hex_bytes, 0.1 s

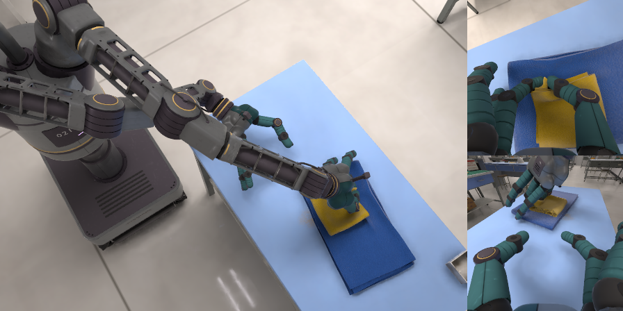R 88 1529 623, 76 30 -57, -60 0 -80, 81, tips 0 -56 232, 37 164 206, 0 53 235, -37 164 207. L 356 1570 495, 52 83 20, 22 9 -97, 0, tips 0 17 229, 37 -125 232, 0 -11 231, -37 -125 232. Camera 2396, -4 93 37, 100 5 0

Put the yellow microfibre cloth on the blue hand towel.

8008028017FF80080098F8008008008008008008008008008008008007E880B7F4800800801FFF800800800800800800800800800800800800
